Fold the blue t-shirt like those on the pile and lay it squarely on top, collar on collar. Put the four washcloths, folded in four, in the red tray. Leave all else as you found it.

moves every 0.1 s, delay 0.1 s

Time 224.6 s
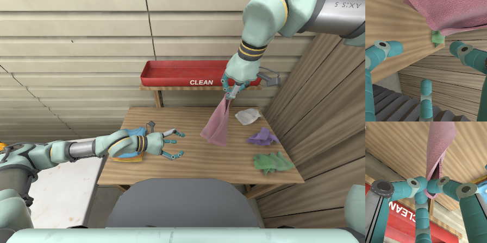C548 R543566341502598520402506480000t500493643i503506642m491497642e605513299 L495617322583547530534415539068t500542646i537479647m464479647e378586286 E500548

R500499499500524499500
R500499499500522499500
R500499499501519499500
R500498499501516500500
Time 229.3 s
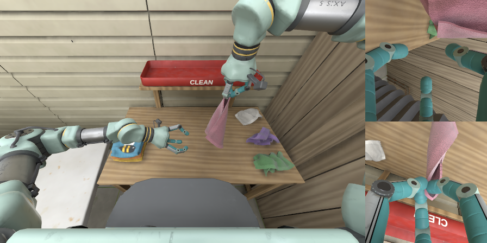C548 R543566341511598518402507519000t500494642i502507641m491496642e600511301 L501618326585551513533429562051t500535646i529484645m471484645e384579297 E500548

L515501510479501497500t500503501i505497502m495497502
L515500510479501497500i502499501m498499501
L515500509479501497500t500501501i503498501m497498501
L516500509479502497500t500498500i499500500m501500500
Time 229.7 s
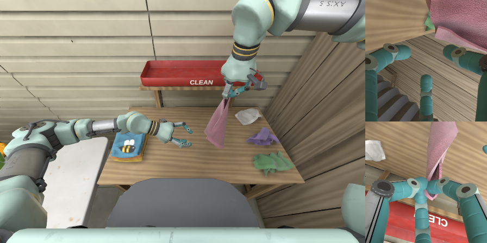C548 R543566341511598518402507519000t500494642i502507641m491496642e600511301 L506619329587550499533444576050t500534646i528484646m472484646e391579302 E500548

L515501509479502497500t500496499i494503498m506503498
L515501509479502497500t500497500i498501500m502501500
L515501510480502497500t500496499i494503498m505503498
L515502510480502498500t500489497i487507496m512507496
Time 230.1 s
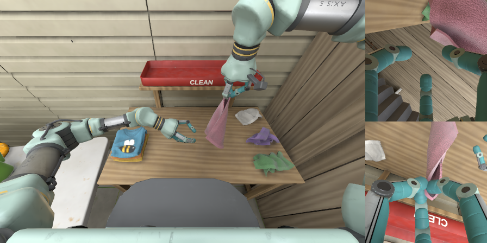C548 R543566341511598518402507519000t500494642i502507641m491496642e600511301 L511619332588545486533463587044t500531646i525485646m475485645e398583305 E500548

L515502510480502498500t500499500i499501500m501501500
L515501510480502498500t500494499i493505498m508505498
L514501509481501497500t500503502i506497503m495497503
L512500507483501498500t500499500i498501500m501501500
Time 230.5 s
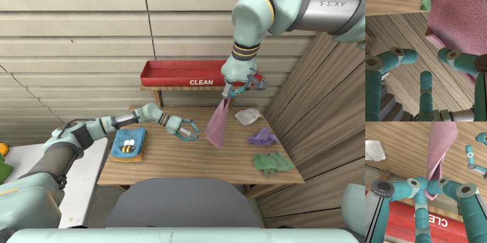C548 R543566341511598518402507519000t500494642i502507641m491496642e600511301 L515620336588539474535482592031t500526645i520489644m480489644e407587309 E500548

L509501505486501498500t500502502i505497503m495497503
L507500504490501499500t500501501i503498501
L504500502494500499500
hold
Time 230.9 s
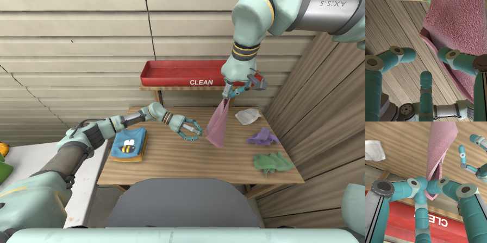C548 R543566341511598518402507519000t500494642i502507641m491496642e600511301 L519621338589532467536497593035t500526646i522488646m478487646e414590311 E500548

hold
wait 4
L499498498
hold
hold
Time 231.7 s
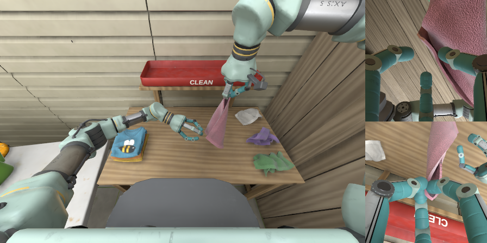C548 R543566341511598518402507519000t500494642i502507641m491496642e600511301 L519621338589531466535500594037t500527646i523487646m477487647e415590311 E500548

hold
L501499499
L503500498
L506501497
L509502495
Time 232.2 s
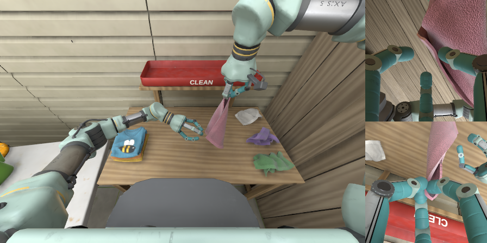C548 R543566341511598518402507519000t500494642i502507641m491496642e600511301 L520621338589531467535500594037t500527646i523487646m477487647e415590311 E500548

L511503494
L513503493
L513503493
L514503493
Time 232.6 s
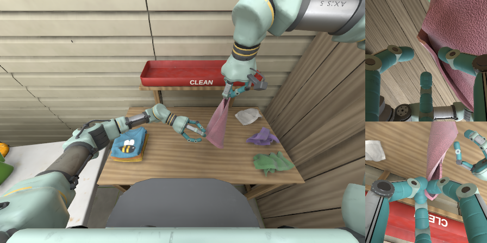C548 R543566341511598518402507519000t500494642i502507641m491496642e600511301 L523622337589531467535500594037t500527646i523487646m477487647e417591311 E500548

L514504493
L514504493
L513504494500500501500
L512503495
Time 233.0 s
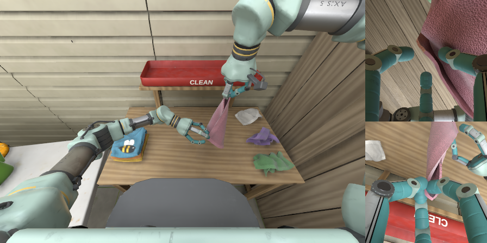C548 R543566341511598518402507519000t500494642i502507641m491496642e600511301 L528624335589531466535500594037t500527646i523487646m477487647e420593312 E500548

L509502496
L507501497500500500500
hold
hold
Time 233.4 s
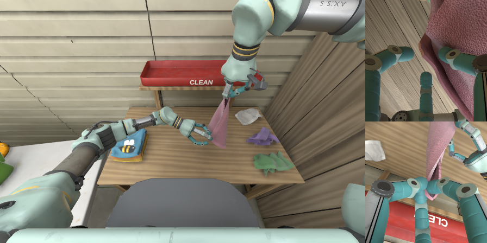C548 R543566341511598518402507519000t500494642i502507641m491496642e600511301 L531625334589531466535500593037t500527646i523487646m477487647e423593312 E500548

L500498498
hold
hold
hold
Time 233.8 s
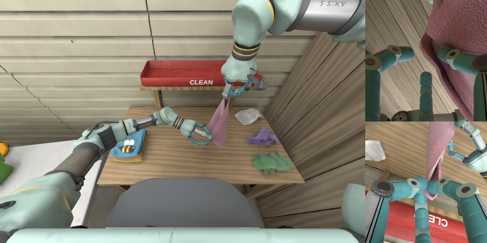C548 R543566341511598518402507519000t500494642i502507641m491496642e600511301 L532625334589531466535500593037t500527646i523487646m477487647e423593312 E500548

hold
Lt500497500i498501500m504502499
Lt500495500i492505500m505503499
Li496502500m505503500
Lt500495500i496502500m504502500
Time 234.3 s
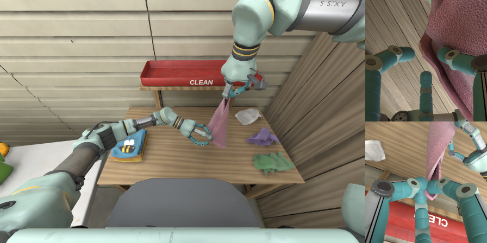C548 R543566341511598518402507519000t500494642i502507641m491496642e600511301 L532625334589531466535500593032t500524647i521488646m479488646e423593312 E500548

Lt500495500i497502500m504502500
Lt500497499i495503498m504502498
Lt500490495i485508493m514508493
Lt500499500i499500500m501501500
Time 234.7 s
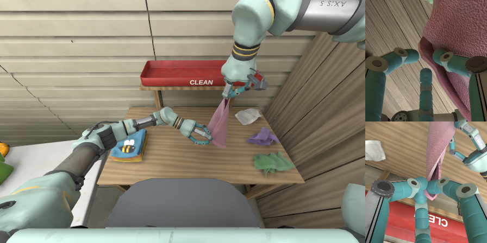C548 R543566341511598518402507519000t500494642i502507641m491496642e600511301 L531625334589531466535500593021t500518646i516491646m484491646e423593312 E500548

Lt500495499i496502498m505503498
Lt500493497i493505496m508505496
Lt500486493i485509490m516509490
Lt500480487i476514481m524514481
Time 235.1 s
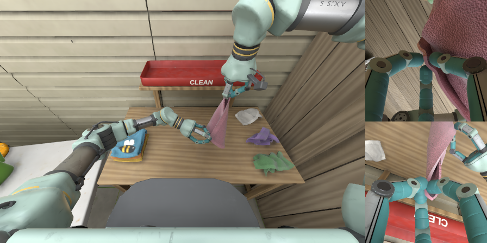C548 R543566341511598518402507519000t500494642i502507641m491496642e600511301 L531625334589531466535500593005t500512644i509495643m491495643e423593312 E500548

Lt500475483i472516474m529517473
Lt500475483i472516474m529517473
hold
Lm529517473
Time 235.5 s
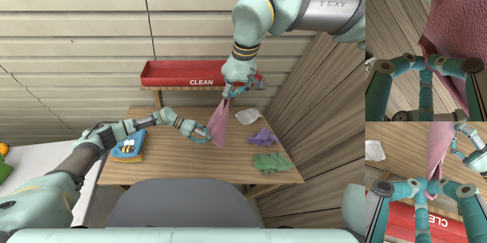C548 R543566341511598518402507519000t500494642i502507641m491496642e600511301 L531625334589531466535500593000t500509643i505496641m494496642e423593312 E500548

hold
hold
hold
hold
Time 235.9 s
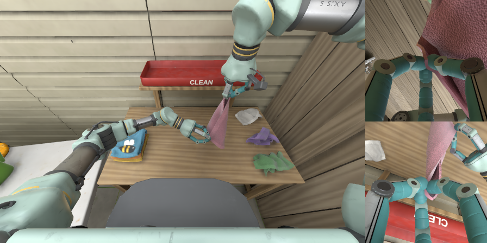C548 R543566341511598518402507519000t500494642i502507641m491496642e600511301 L531625334589531466535500594000t500509643i505496641m494496642e423593312 E500548

hold
hold
hold
hold
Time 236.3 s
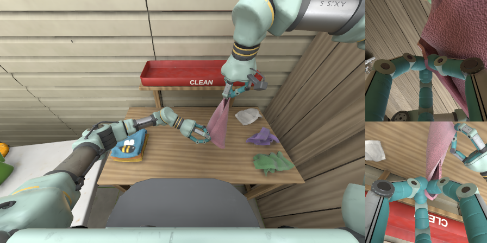C548 R543566341511598518402507519000t500494642i502507641m491496642e600511301 L531625334589531466535500593000t500509643i505496641m494496642e423593312 E500548

hold
hold
hold
hold
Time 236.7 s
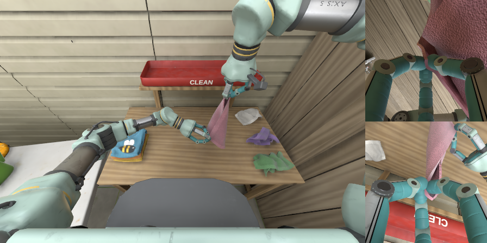C548 R543566341511598518402507519000t500494642i502507641m491496642e600511301 L531625334589531466535500593000t500509643i505496641m494496642e423593312 E500548

hold
hold
hold
hold
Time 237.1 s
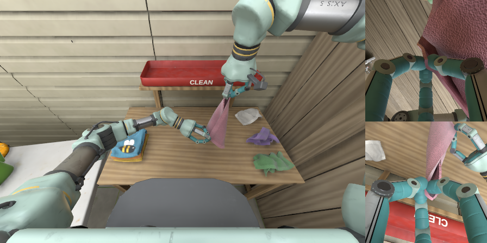C548 R543566341511598518402507519000t500494642i502507641m491496642e600511301 L531625334589531466535500594000t500509643i505496641m494496642e423593312 E500548

hold
hold
hold
hold
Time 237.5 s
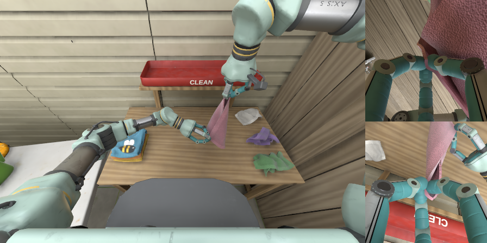C548 R543566341511598518402507519000t500494642i502507641m491496642e600511301 L531625334589531466535500593000t500509643i505496641m494496642e423593312 E500548

hold
hold
hold
hold
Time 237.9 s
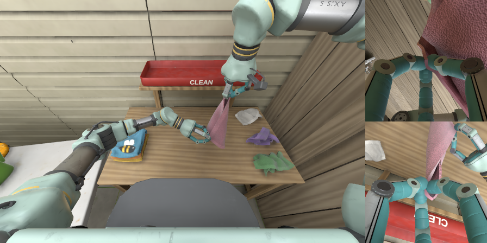C548 R543566341511598518402507519000t500494642i502507641m491496642e600511301 L531625334589531466535500594000t500509643i505496641m494496642e423593312 E500548

hold
hold
hold
hold
hold
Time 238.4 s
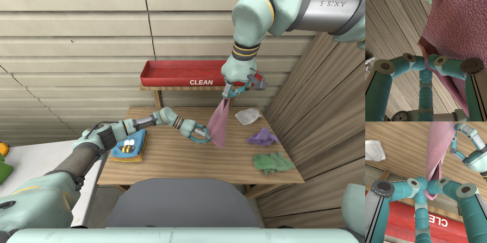C548 R543566341511598518402507519000t500494642i502507641m491496642e600511301 L531625334589531466535500594000t500509643i505496641m494496642e423593312 E500548

hold
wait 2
R501499497499501501500 L496497498500500501500
R502500496499503502500 L491496497501499503500
R504501494498504504500 L484494495501498506500
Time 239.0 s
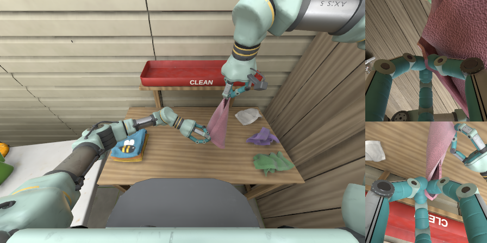C548 R543566341510598517402507520000t500494642i502507641m491496642e600511301 L531625334589531466535501594000t500509643i505496641m494496642e423593312 E500548

R505503493497506506500 L479492494502497508500
R507505491496507508500 L474489492502496510500
R508506490496508509500 L470486491502495512500
R508507489496509510500 L468484490502495513500i473517474
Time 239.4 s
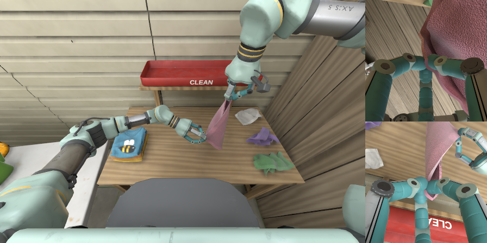C548 R545567339505599514403501526000t500494642i501507641m491496642e604514300 L524623332587540470532502595000t500509643i505496641m494496642e416588312 E500548

R507508488496509510500 L468483490503495513500
R507510487495510511500i475479473 L468482491503495513500
R506511487495510511500 L468482491503494514500
R506512487495510511500 L469480491502494514500e477454499
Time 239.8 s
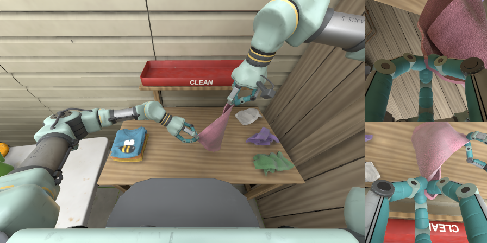C548 R547570336494599509407491536000t500494642i501507641m491496642e611520297 L514618330581553477526503597000t500509643i505496641m494496642e405577312 E500548

R505513488495509511500 L470479491502494514500
R503514487495509511500 L471478491502495514500
R502515487495510511500 L471477491503495514500t500475482
R501516486495510511500 L472476490503495514500
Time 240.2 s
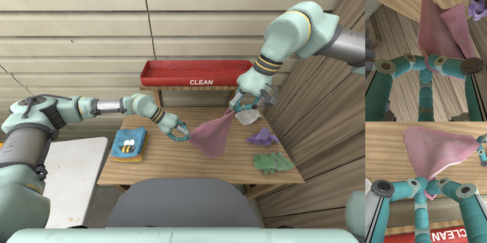C548 R548575332483598504413483546000t500494642i501507641m491496642e617527294 L504612328574566483519504598000t500509643i504497641m494496642e397562311 E500548

R501517486495510511500 L473475490503494515500
R500518486495510511500 L474474491503494515500
R499519486495510512500 L475474491503494515500
R498520486495511512500 L476473491503494515500
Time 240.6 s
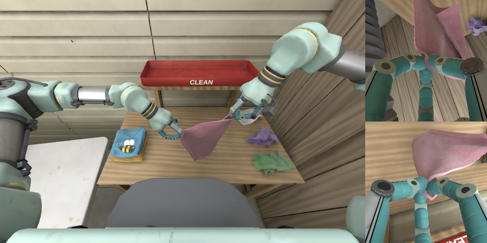C548 R548581328471596502421475557000t500494643i501507641m491496642e623535290 L495605325563577490512503599000t500509643i505497641m494496642e393547309 E500548

R497521485495511512500 L478472491503494515500
R495520486495510511500 L480472492502495514500
R494518487495509510500 L483475493502495513500
R494515490496507508500 L487479494502496510500
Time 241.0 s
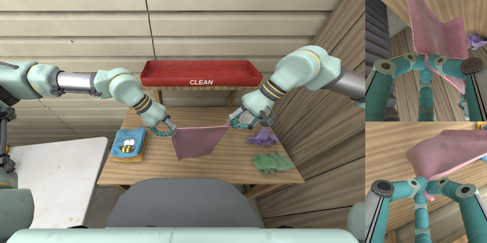C548 R547588324459591500432469567000t500494642i501507641m491496642e628544285 L488596323550586496505501600000t500509643i505497641m494496642e391534306 E500548

R495511492497505506500 L490484495501497508500
R497506495 L493490496
hold
R499500498500501501500 L498497498500500501500
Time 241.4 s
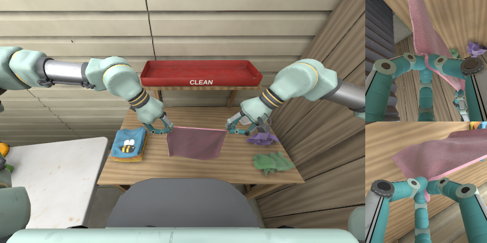C548 R545591321453588500438467571000t500494642i501507641m491496642e630548283 L485592322543590499502500600000t500510643i505497641m494496642e392527305 E500548

hold
hold
hold
hold
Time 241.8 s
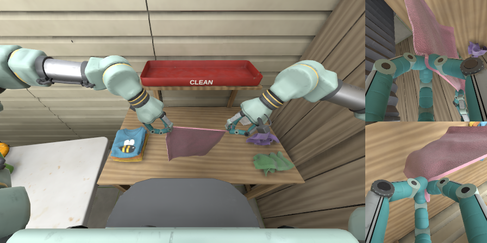C548 R545592321453588500439467572000t500494642i501507641m491496642e631549282 L485592322542591499502500600000t500510643i505497641m494496642e393526305 E500548

L499499499
hold
hold
hold
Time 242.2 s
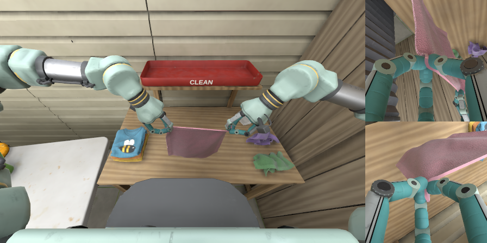C548 R545592321453588500439467572000t500494642i501507641m491496642e631549282 L485592322542591499502500600000t500510643i505497641m494496642e393526305 E500548

hold
hold
hold
hold
